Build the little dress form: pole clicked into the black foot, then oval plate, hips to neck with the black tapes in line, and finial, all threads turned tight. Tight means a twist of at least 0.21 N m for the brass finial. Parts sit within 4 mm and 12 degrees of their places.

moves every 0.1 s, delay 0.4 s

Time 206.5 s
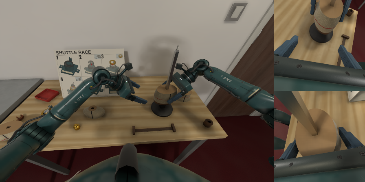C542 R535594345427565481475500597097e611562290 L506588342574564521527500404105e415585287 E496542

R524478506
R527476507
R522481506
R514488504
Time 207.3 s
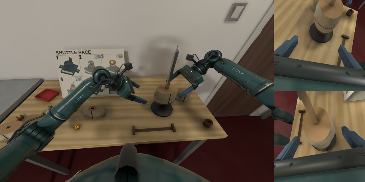C542 R547583349427565481475500597110e614557289 L506588342574564521527500404105e415585287 E496542

R503501501500500500495
R510501503
R522503508501503499500
R535505514503509497500
R544508519504513497500
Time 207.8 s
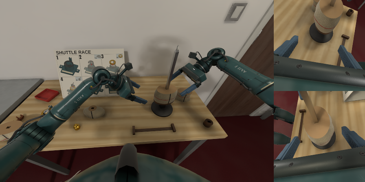C542 R548583349427565481475500597109e614557289 L506588342574564521527500404105e415585287 E496542

R547511523503514498500e508495491
R544515525500514500500e502496498
R539518527498514503500e494502507
R529518524498510504500
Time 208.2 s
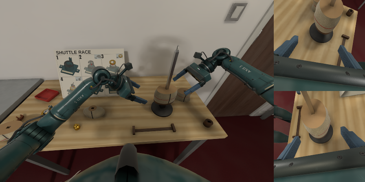C542 R560584353427568489483498599105e617556286 L506588342574564521527500404105e415585287 E496542

R518515517498506503500
R508508509
R503503503
R500501501500500500500
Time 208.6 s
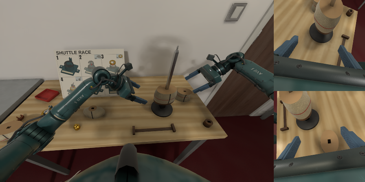C542 R578591364425566503503499600105e615557288 L506588342574564521527500404105e415585287 E496542

hold
hold
R498505500
R496512499
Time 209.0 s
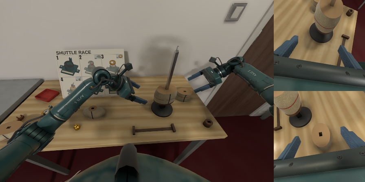C542 R582594368424564505506500600105e612557291 L506588342574564521527500404105e415585287 E496542

R492520499500501500500
R490525500
R489527500
R489525501
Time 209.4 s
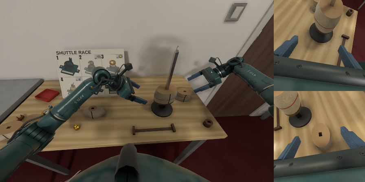C542 R581596368424564505507500600105e612558291 L506588342574564521527500404105e415585287 E496542

R490521501
R493516501
R495510500
R497506500
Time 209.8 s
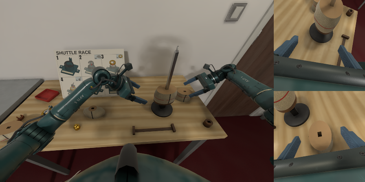C542 R577606368423564505507500600105e610563290 L506588342574564521527500404105e415585287 E496542

R499503500
hold
R500500500
R500500500500500500460
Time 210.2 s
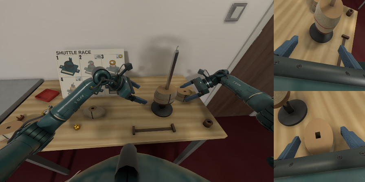C542 R574612368423564505507500600105e609565291 L506588342574564521527500404105e415585287 E496542

R500500500500500500460
R500500500500500500460
R500500500500500500460
R500500500500500500460
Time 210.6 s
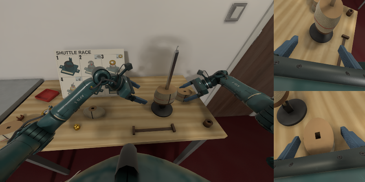C542 R573613368424564506507500600103e609565291 L506588342574564521527500404105e415585287 E496542

R500500500500500500460
R500500500500500500460
R500500500500500500490
R500500500500500500490
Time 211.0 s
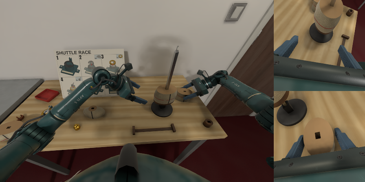C542 R574613368424564506507500600067e609565291 L506588342574564521527500404105e415585287 E496542

R500500500500500500490
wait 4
R500493500
R500484500
R499470499500499500500
R498459497500497500500
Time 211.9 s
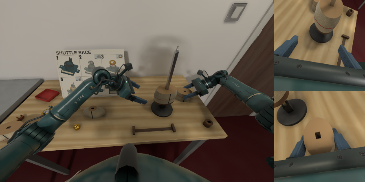C542 R573613368424564506507500600062e609565291 L506588342574564521527500404105e415585287 E496542

R497452492500496500500
R495449488500495500500
R494448485500495501500
R492449484500495501500
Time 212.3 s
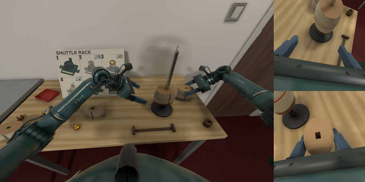C542 R573601367424565504506500600062e612561290 L506588342574564521527500404105e415585287 E496542

R491450482500495501500
R491450481500496500500
R491450481500496500500
R491450481500495501500
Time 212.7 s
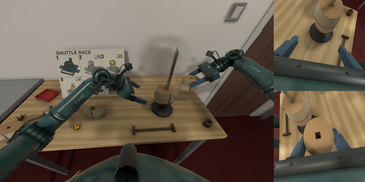C542 R571579361423564499499500600062e616554287 L506588342574564521527500404105e415585287 E496542

R490452480500495501500
R489451478500495501500e502482500
R488452477500495500500
R487453477500495500500
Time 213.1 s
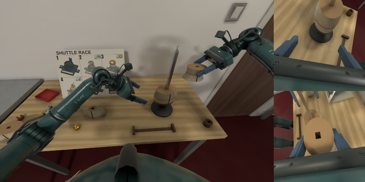C542 R567558353424564495493500600062e619548286 L506588342574564521527500404105e415585287 E496542

R486455476500494501500
R485456474499494501500
R485459474500494501500
R485463475500493500500
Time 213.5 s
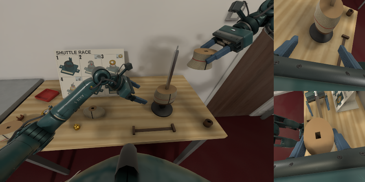C542 R562537343424564489486499599062e619540286 L506588342574564521527500404105e415585287 E496542

R489474481500494500500
R493484488
R497493495500499501500
hold
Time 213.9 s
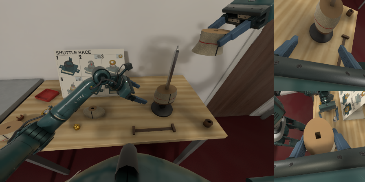C542 R555519332425564482477499597062e616534289 L506588342574564521527500404105e415585287 E496542

hold
hold
R495499505
R488499510
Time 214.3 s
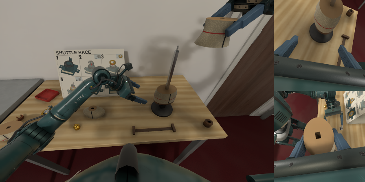C542 R553515329425564480474499596062e615532290 L506588342574564521527500404105e415585287 E496542

R481499516499499499500
R477499521
R475499523
R475501522
R478505519
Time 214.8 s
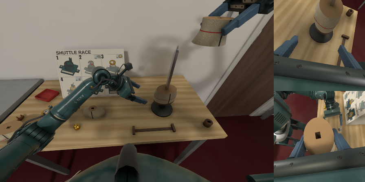C542 R550515332426564480473499596062e611531294 L506588342574564521527500404105e415585287 E496542

R482509516500500499500
R489513511
R495515505
R499512501
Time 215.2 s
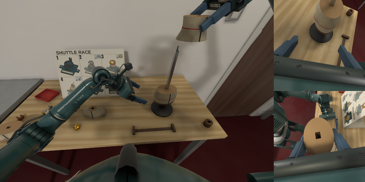C542 R540515341426564479473500596062e602529301 L506588342574564521527500404105e415585287 E496542

R500508500
R500507499
R501509499e506503496
R501511500
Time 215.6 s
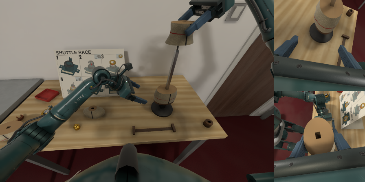C542 R535520345427565479473501596062e601531303 L506588342574564521527500404105e415585287 E496542

R500511500
R500511500
R500511500
R500511500
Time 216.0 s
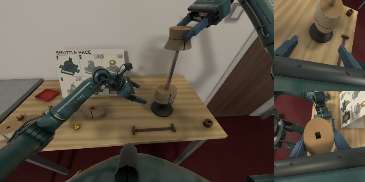C542 R536524345427565479473500596062e603533302 L506588342574564521527500404105e415585287 E496542

R500511500
hold
R500502500
hold
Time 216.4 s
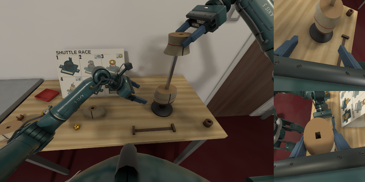C542 R535529345427565479472501596062e604536301 L506588342574564521527500404105e415585287 E496542

hold
R500507500
R500515500
R501527500
R500536500
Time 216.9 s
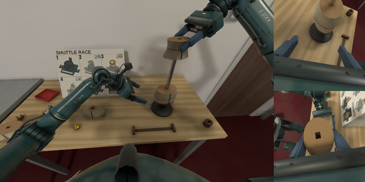C542 R535531345427565479472501596062e604537300 L506588342574564521527500404105e415585287 E496542

R500541500
R500543500
R501543500
R501542500
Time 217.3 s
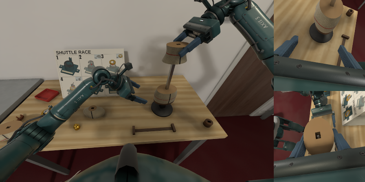C542 R535540345427565479472501596062e607542298 L506588342574564521527500404105e415585287 E496542

R500538500
R500533500
R500527500
R501521500e503504496
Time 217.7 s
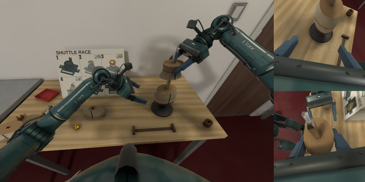C542 R536558345427564478472501596062e610551295 L506588342574564521527500404105e415585287 E496542

R500514500
R500508500
R500504500
hold
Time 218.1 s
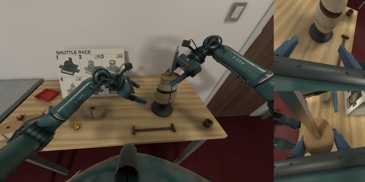C542 R535572345427564478472501596062e611555293 L506588342574564521527500404105e415585287 E496542

hold
R500503500
R500502500500500499510
R500501500500500499508
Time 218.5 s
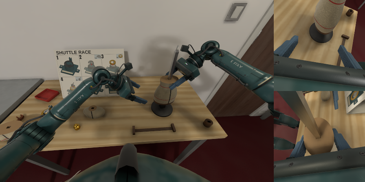C542 R536574345426564479472500596062e611555292 L506588342574564521527500404105e415585287 E496542

hold
R500499500
R501499500500500500527
R505496502
R510491503
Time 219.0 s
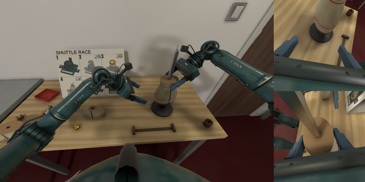C542 R536574345427565479472500596070e611555292 L506588342574564521527500404105e415585287 E496542

R519482506
R527476507
R526478507
R519484505
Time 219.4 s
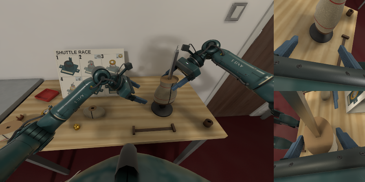C542 R538572345427565479472500596092e612554292 L506588342574564521527500404105e415585287 E496542

R509491503
hold
hold
hold
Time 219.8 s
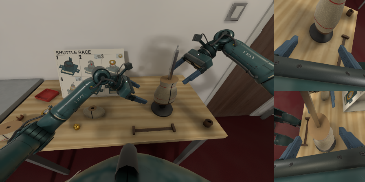C542 R548564348427565479472500596097e612550292 L506588342574564521527500404105e415585287 E496542

hold
E502500
E517501
E540502
E559503
E559503
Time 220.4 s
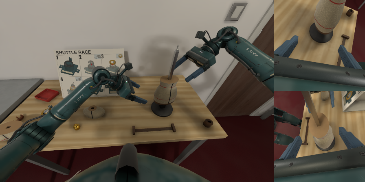C542 R549563348427565479472500596097e612550292 L506588342574564521527500404105e415585287 E496542

hold
hold
hold
hold
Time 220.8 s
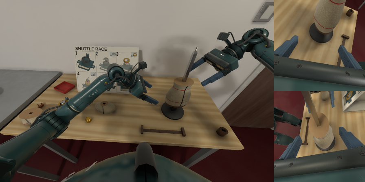C543 R571563337424565493492500600097e623550269 L528587339576564506508500400105e428585303 E508543

hold
hold
hold
R505500499 L493500501500499500505
R511500498 L484500503500497499500
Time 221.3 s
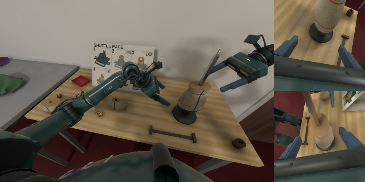C543 R578563332424565499498500600097e625550261 L536587337577564501501500400105e433585308 E511543

R521500496 L470500505501496497500
R529500494 L458501507501495496500e463507481
R534500492 L450502508501494496500
R533500493 L447501508501494496500
R524500495 L446501507500494496500
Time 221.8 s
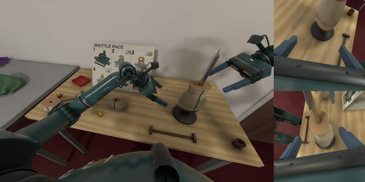C543 R583563331424565499498500600097e626549260 L529587338578563504505500400110e427586305 E511543

R515500497 L445502507500495497500
R507500498 L446502507501496498500
L445502507501497498500
L446502505500498498500e468487470
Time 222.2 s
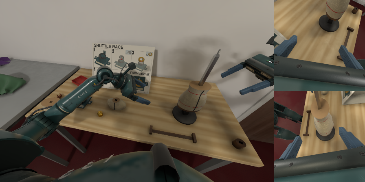C543 R596563328424565499498500600097e627548258 L506588341581558512514501401110e407587294 E511543

L445503505500498499500e472486471
L445504504
L445503504
L444503503500500501500
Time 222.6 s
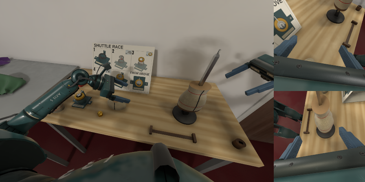C543 R598563328424565499498501600097e627548257 L482588344582555517519502402110e390581281 E511543

L445504502500501502500
L444505501499502502500e489489484
L444505501499502502500e493493487
L444505500499503503500
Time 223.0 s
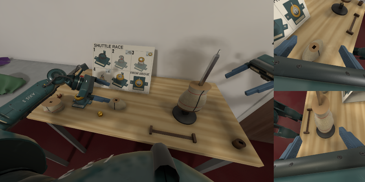C543 R598563328424565498498501600097e627548257 L459589345581555518520503402110e380573270 E511543

L444505499499504504500
R500501500 L444506498499505504500
L444506497499505505500
L444506497499506506500
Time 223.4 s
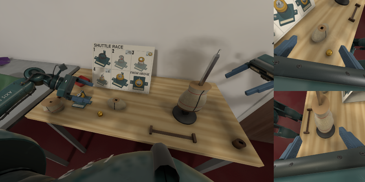C543 R598563328424565499498500600097e627548257 L435590346580558515516503401110e376569264 E511543

L444506497498507506500
L443507496498508507500
L444506496498508508500
L447506496498508508500
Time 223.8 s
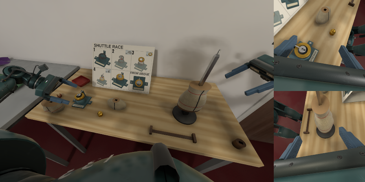C543 R598563328424565499498500600097e627548257 L411592345577563509509504400110e374563265 E511543

L452505496498509507500
L465504497498507506500
L478503498498505504500
L489502499
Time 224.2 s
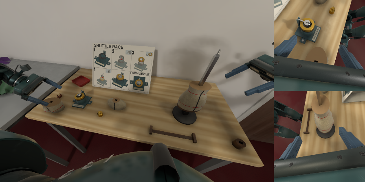C543 R598563328424565499498501600097e627548257 L386594343571570500497503400110e376559274 E511543

hold
L500501500
hold
L500501500500500501500e498497499
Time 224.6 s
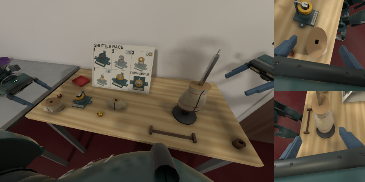C543 R598563328424565499498501600097e627548257 L375595342567574494490501401110e379558282 E511543

L501505500e497497497
L503511499e497500495
L507521499499499500500e498503492
L509527499
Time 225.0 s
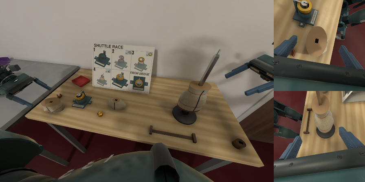C543 R598563328424565498498501600097e627548257 L375595342567574493490500401110e379557282 E511543

L510529499500499501500
L510527499
L508521499
L506517499
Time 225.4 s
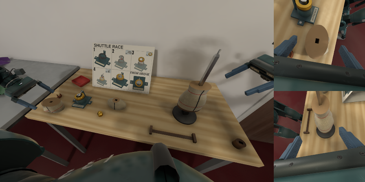C543 R598563328424565498498501600097e627548257 L378603341566575493491499400110e378558280 E511543

L504512499
L503507500
L502503500
hold
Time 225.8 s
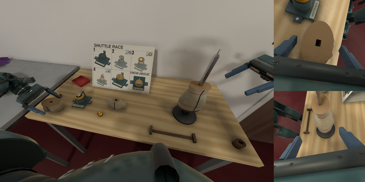C543 R598563328424565498498501600097e627548257 L381613341565575494491500400110e378562278 E511543

hold
L499500500500500500460
L500500500500500500460
L500500500500500499460
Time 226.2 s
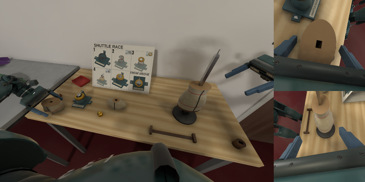C543 R598563328424565498498501600097e627548257 L382615341565575494491500400110e378562278 E511543

L500500500500500500460
L500500500500500500460
L500500500500500500460
L500500500500500500490
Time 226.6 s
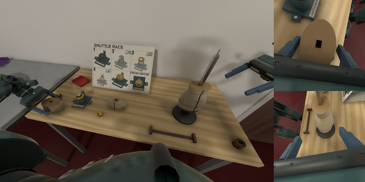C543 R598563328424565498498501600097e627548257 L382615341566575494491500400086e379562278 E511543

L500500500500500500490
L500500500500500500490
hold
hold
hold
